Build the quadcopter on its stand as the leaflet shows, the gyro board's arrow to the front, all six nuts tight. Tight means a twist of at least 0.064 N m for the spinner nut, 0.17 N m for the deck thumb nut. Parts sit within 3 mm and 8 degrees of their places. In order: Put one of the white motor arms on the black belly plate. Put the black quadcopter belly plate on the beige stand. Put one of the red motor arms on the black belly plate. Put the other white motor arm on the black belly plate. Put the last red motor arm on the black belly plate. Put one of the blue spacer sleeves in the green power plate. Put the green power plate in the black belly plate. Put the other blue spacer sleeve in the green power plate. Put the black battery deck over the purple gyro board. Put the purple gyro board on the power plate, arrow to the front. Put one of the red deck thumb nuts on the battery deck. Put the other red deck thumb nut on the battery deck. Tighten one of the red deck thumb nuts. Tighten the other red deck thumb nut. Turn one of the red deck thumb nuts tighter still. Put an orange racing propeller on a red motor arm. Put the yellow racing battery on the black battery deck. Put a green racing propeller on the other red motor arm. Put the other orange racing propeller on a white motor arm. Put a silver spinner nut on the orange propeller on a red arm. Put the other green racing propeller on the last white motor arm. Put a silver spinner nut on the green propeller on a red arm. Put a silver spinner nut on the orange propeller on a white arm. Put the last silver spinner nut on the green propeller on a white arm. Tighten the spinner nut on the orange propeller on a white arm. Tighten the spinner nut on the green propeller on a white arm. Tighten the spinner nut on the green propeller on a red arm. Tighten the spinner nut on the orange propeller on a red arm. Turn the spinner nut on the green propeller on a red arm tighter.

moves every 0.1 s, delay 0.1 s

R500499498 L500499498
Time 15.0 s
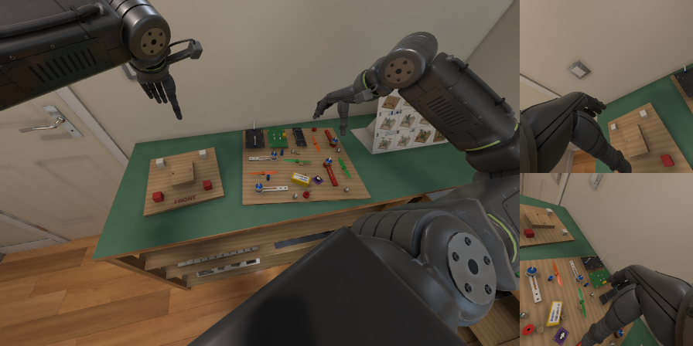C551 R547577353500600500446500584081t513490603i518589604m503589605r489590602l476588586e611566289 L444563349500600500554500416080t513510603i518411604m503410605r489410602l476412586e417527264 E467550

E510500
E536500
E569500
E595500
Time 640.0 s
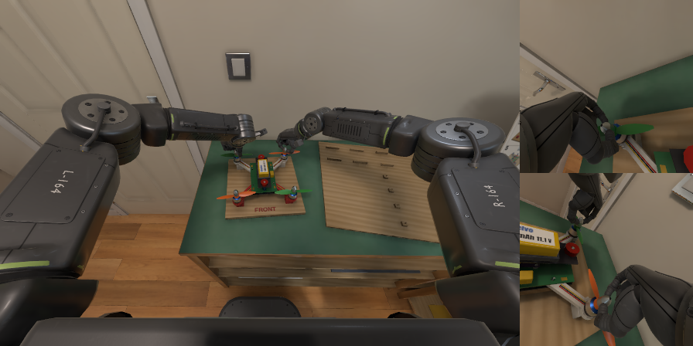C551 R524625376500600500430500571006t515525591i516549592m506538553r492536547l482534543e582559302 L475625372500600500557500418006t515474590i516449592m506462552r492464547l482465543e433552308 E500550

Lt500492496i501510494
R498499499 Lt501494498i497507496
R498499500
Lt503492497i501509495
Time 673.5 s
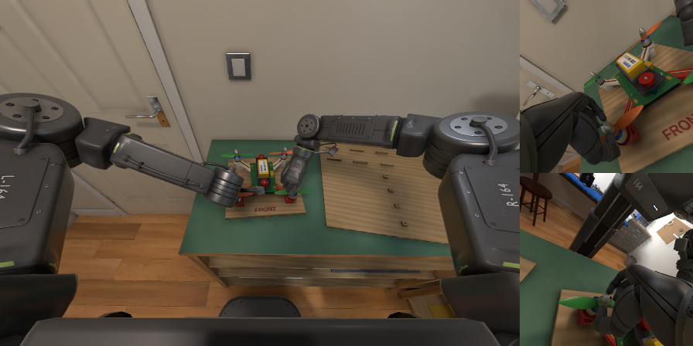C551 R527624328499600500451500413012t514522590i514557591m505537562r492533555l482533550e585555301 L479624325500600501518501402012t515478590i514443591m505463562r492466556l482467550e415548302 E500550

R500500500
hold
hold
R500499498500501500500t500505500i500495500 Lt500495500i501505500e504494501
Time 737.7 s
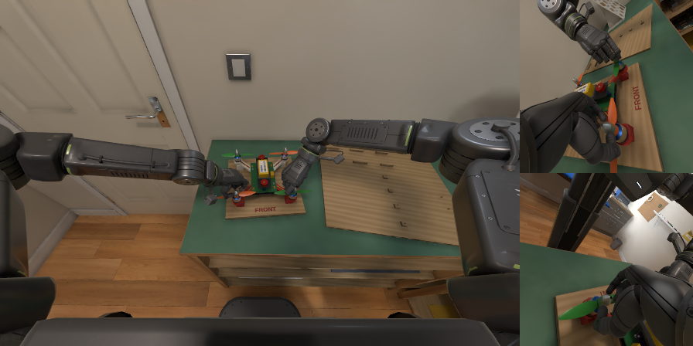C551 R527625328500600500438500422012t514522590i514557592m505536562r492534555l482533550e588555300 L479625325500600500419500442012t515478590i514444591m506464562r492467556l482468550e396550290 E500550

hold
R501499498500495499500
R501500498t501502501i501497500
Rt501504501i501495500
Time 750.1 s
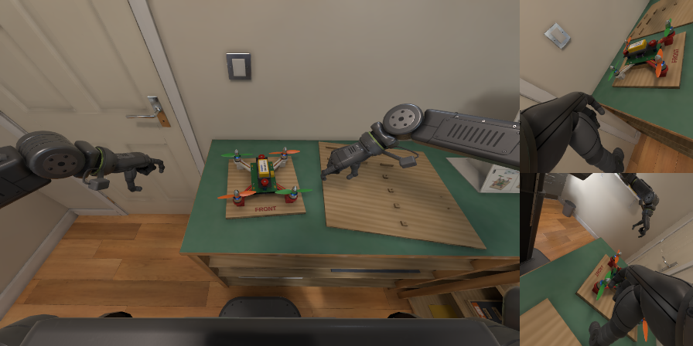C551 R558606325500600500400500500041t512503597i512575598m506537562r491534555l482533550e620547267 L420604323500600501450501414040t513497598i513424598m506464562r492467556l482468550e370559239 E500550

R534497495500523500500
R534497495500523500500
R534497495500523500500
R533497495500522500500
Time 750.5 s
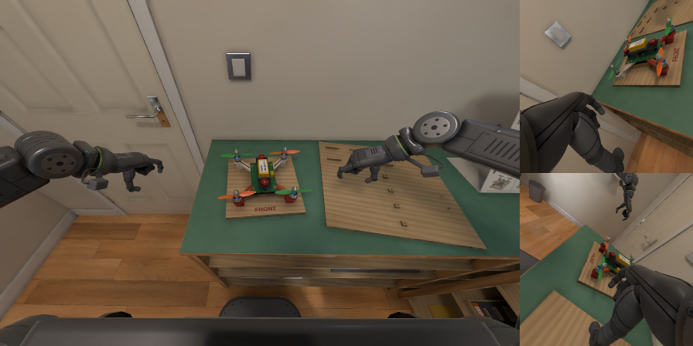C551 R571605324500600500405500531041t512503597i512575598m506537562r491534555l482533550e625551255 L420604323500600500450500413040t513497598i513424598m506464562r492467556l482468550e369559239 E500550

R531497496500521499500
R525498496500517499500
R519498497500513500500
R510499498500507500500
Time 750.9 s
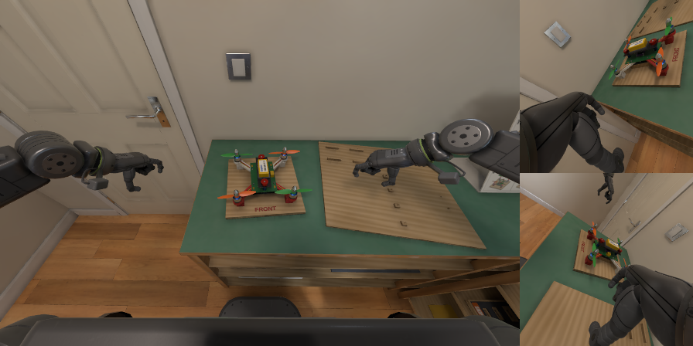C551 R579605323500600500412500548041t512503597i512575598m506537562r491534555l482533550e627555246 L420605323500600500450500413040t513497598i513424598m506464562r492467556l482468550e369559240 E500550

R504499499
hold
hold
hold
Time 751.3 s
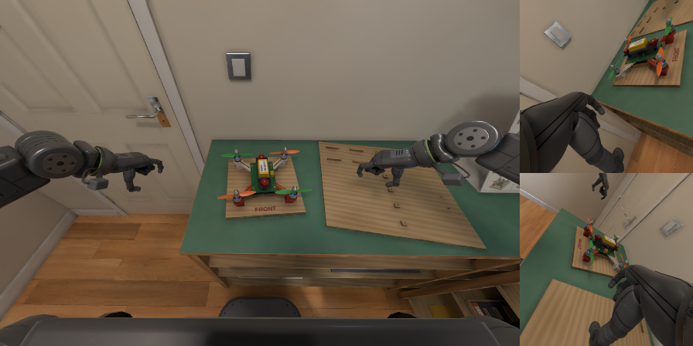C551 R580605323500600500413500550041t512503597i512575598m506537562r491534555l482533550e627556245 L420605323500600500450500413040t513497598i513424598m506464562r492467556l482468550e370559240 E500550

hold
hold
hold
hold
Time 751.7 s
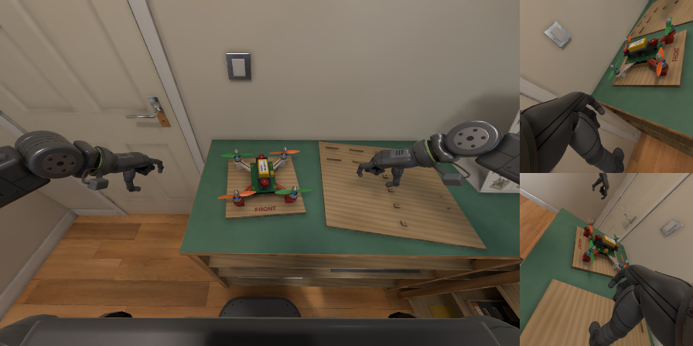C551 R580605323500600500413500550041t512503597i512575598m506537562r491534555l482533550e627556245 L420605323500600500450500413040t513497598i513424598m506464562r492467556l482468550e369559240 E500550

hold
hold
hold
hold
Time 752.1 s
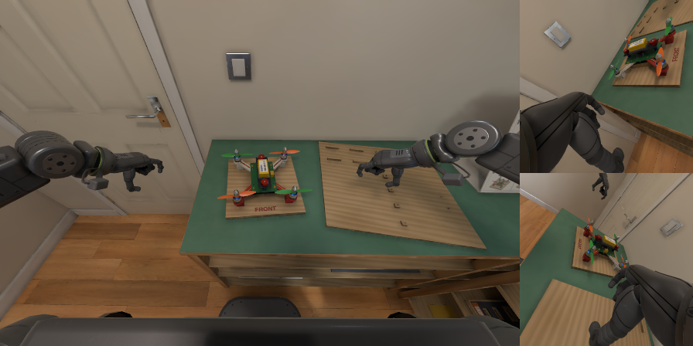C551 R580605323500600500413500550041t512503597i512575598m506537562r491534555l482533550e627556245 L420605323500600500450500413040t513497598i513424598m506464562r492467556l482468550e369559240 E500550

done
